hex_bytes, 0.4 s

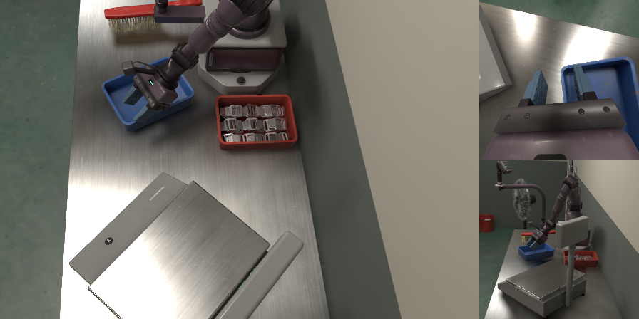R -131 956 586, -62 67 -41, -54 1 84, 47. Camera 1060, 11 89 43, 99 -13 0

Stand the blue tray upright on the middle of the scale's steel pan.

8008307F97E58217F27FE
